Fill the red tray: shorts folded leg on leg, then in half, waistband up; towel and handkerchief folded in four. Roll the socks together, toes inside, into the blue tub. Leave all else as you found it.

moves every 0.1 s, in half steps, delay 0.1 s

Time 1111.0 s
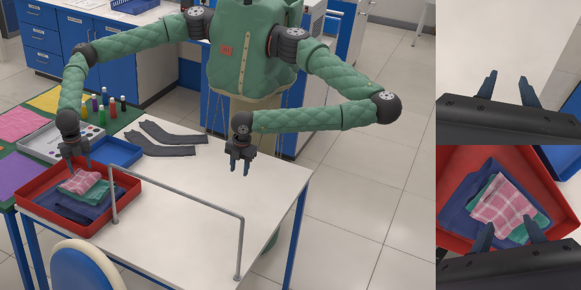C534 R380784619510599496583494555058e361717747 L533770607500600501587500452044e658697615

R516502488500466507500
R515502486500466507505
R515504486502464509500
R513504488500466510500
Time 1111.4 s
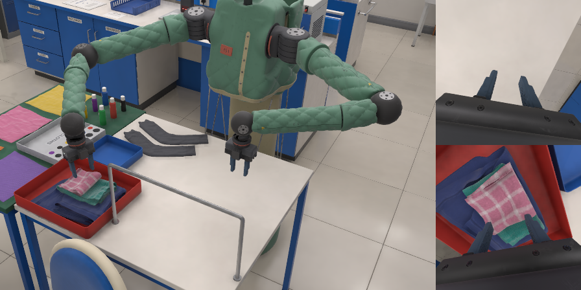C534 R383785616506600499569497572063e363716741 L533770607500600501587500452044e658697615

R513504490500470507500
R512504493501474504503
R509502496501480504500
R505502496500486503500
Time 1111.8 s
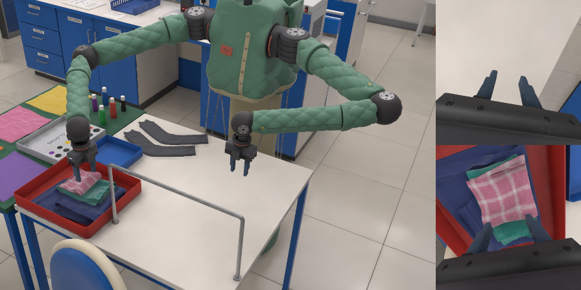C534 R385787613501600500552499585066e365716738 L533770607500600501587500452044e658697615

hold
hold
hold
R501498502
R501502502
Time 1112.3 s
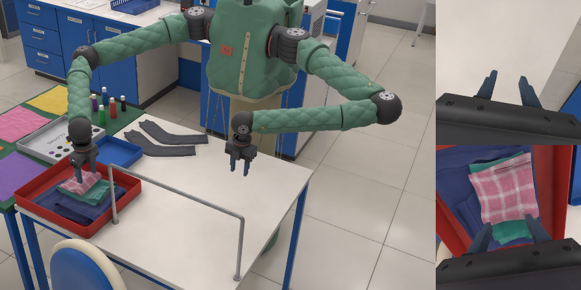C534 R386787613500600500548500588066e365716737 L533770607500600501587500452044e658697615

R502506503
R502510503
R504512502
R503514500
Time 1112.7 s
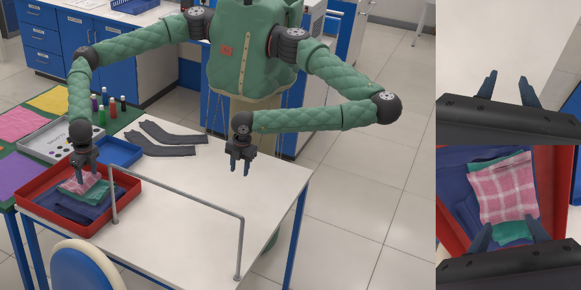C534 R386789613500600500548500588066e365717737 L533770607500600501587500452044e658697615

R503512500
R503510500e510504483
R503506500
R501502502
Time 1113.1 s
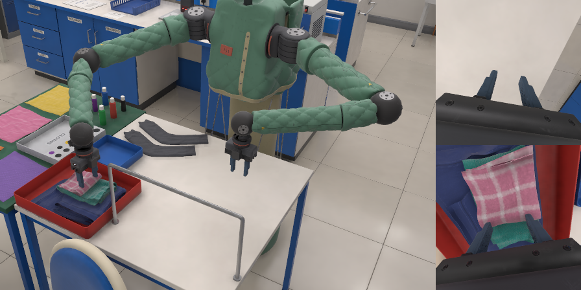C534 R387792612500600500548500588066e366717736 L533770607500600501587500452044e658697615

hold
hold
hold
R500500503
R500504503
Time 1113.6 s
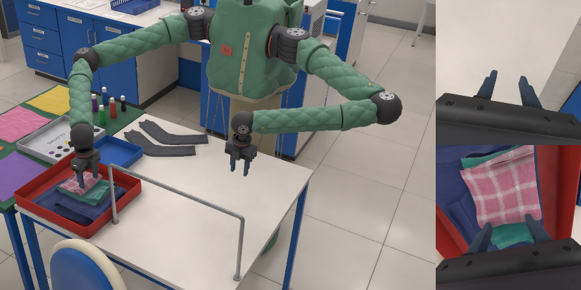C534 R387793612500600500548500588066e366718736 L533770607500600501587500452044e658697615

R500508503
R500508503
R500508503
R500508503
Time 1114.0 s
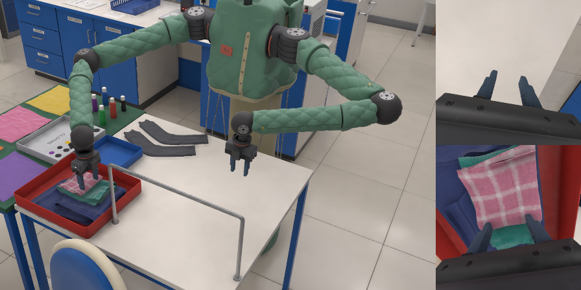C534 R387796612500600500548500588066e366719736 L533770607500600501587500452044e658697615

R500508503
R500508503
R500508503
R500510503
